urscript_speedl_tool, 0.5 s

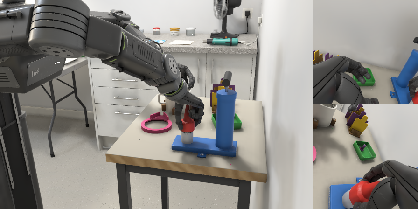R 77 371 806, -1 100 0, 84 1 54, 33, tips 12 15 104, 20 61 105, 5 61 105, -8 34 52, -17 33 47. L 75 313 988, 10 58 -81, -99 0 -12, 36, tips 12 -15 104, 20 -63 105, 5 -64 105, -8 -34 55, -18 -33 50. Base. Camera 1292, -1 36 93, 100 3 0

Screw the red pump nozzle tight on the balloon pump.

speedl(in_tool([-0.003, -0.002, -0.001, -0.01, 0.00, 1.86]), a=5) # right
rq_move(199) # right
set_thumb([0.002, 0.014, -0.004]) # right
set_index([0.000, -0.005, -0.001]) # right
set_middle([-0.002, -0.007, -0.003]) # right
set_ring([0.000, 0.001, -0.007]) # right
set_little([-0.001, 0.001, -0.007]) # right
speedl(in_tool([-0.001, -0.001, 0.000, 0.00, 0.00, 0.00]), a=5) # left
rq_move(140) # left
set_thumb([0.000, 0.000, 0.000]) # left
set_index([0.000, 0.000, 0.000]) # left
set_middle([0.000, 0.000, 0.000]) # left
set_ring([0.000, 0.000, 0.000]) # left
set_little([0.000, 0.000, 0.000]) # left
set_base([0.000, 0.000, 0.000])
